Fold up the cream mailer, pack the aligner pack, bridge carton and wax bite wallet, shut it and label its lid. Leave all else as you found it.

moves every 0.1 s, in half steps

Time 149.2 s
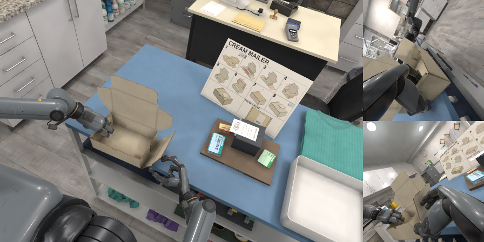C551 R505707359411518542538479590046t517516624i526578625m506578624r487540567e505674242 L442719403518593532407506536035t517479624i526428624m506428625r487460566e339644361

R482482524511480473500
R485486524511480473500
R487488523513482472500 Lr500499506
R488492525516484473500
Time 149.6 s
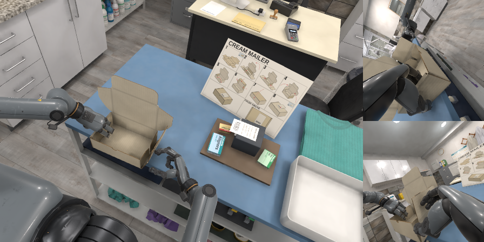C551 R501704363411533531518464591046t517516624i526578625m506578624r487540567e510674248 L442719403518593532407506536035t517479624i526428624m506428625r487460566e339644360

R487496523516482473500
R488498522516482473500
R491498523517484475500i500501500 Lr500499505
R489498524517484475500
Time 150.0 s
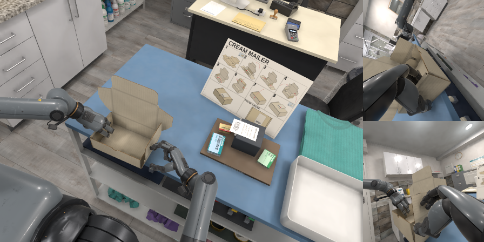C551 R499704367415547525498450587046t517516624i526578625m506578624r487540567e513674255 L442719403518593532407506536035t517479624i526428624m506428625r487460566e339644361

R488498522516484473500
R488498522516484473500i500502500
R488498522516484473500
R488500522517484475500
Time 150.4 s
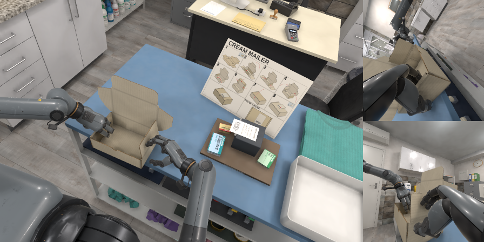C551 R496703371424561521476442578046t517516624i526579625m506578624r487540567e516674261 L442719403518593532407506536035t517479624i526428624m506428625r487460566e339644360

R488502522517484475500e518494527
R488504522516486473500
R488504522516486473500t500499500
R487506523517486472500
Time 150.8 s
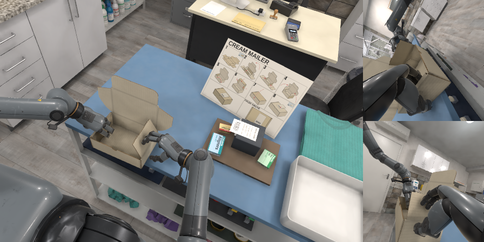C551 R494704375435573522455440566046t517515624i526578624m506578624r487540567e519673266 L442719403518593532407506536035t517479624i526428624m506428625r487460566e339644361

R485506522517486472500i500502501
R485506522516486473500
R485508522516486473500i500503501m500501500
R485508522518486473500
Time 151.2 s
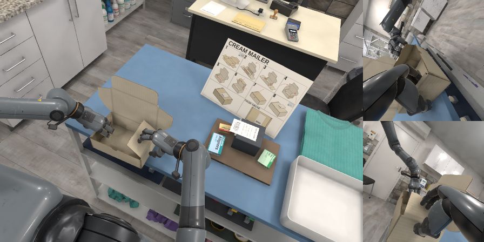C551 R492705379447581525438443554047t517515624i526579625m506578624r487540567e521672270 L442719403518593532407506536035t517479624i526428624m506428625r487460566e339644361

R487508520517486475500
R493506514509492485500i500502500
hold
Ri500501499
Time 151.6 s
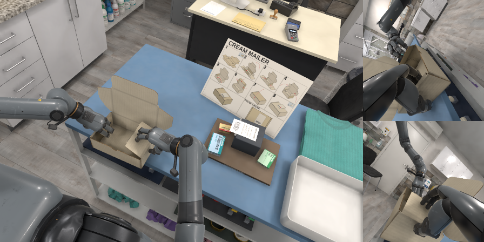C551 R491706381455584529429446545048t517515624i527580625m506579624r487540567e522671273 L442719403518593532407506536035t517479624i526428624m506428625r487460566e339644361

hold
hold
Ri500499500
R499506506502500492500t500499500i500499500 L498518501
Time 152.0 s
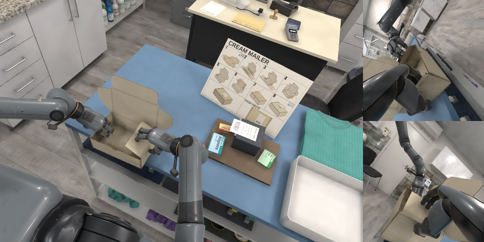C551 R491706381455585529428447545049t517515624i527581624m506579624r487540567e522671273 L442719403518593532407506536035t517479624i526428624m506428625r487460566e339644361

R495512511505498478500
R493516514505498468500i500500501m500501500
R491516515506496465500t500499500i500499500
R492518513507496467500
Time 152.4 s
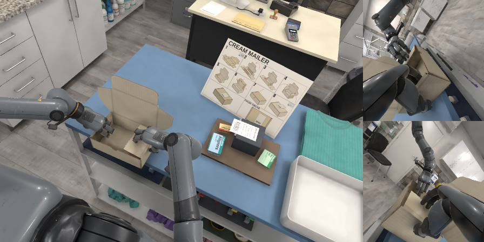C551 R489709383475591532417463541050t517514624i527580625m506580624r487540567e523670273 L442719403518593532407506536035t517479624i526428624m506428625r487460566e339644361

R493518512505498468500
R494518509501500466500t500503500i500499500m500499500
R494518506498502465500t500507499i500497500m500497499r500500498
R495520503497502466500t501513499i500494500m500494499r500500497
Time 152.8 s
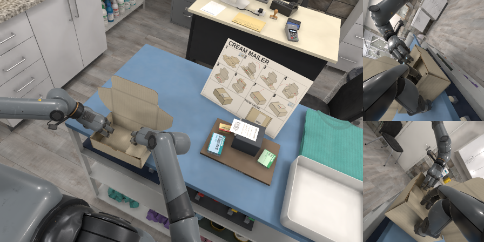C551 R489712384496594533410482540047t517516623i527580624m506579624r487540567e525669275 L442719403518593532407506536035t517479624i526428624m506428625r487460566e339644361

R495522503497502466500t501515498i499492500m500493499r500500497
R495524503495502467500t501508499i500496500m500498500r500500497
R494528506489500469500t501510499i500494500m500497500r500500497
R494524506489500476500t502512498i500494499m500496499r500500497
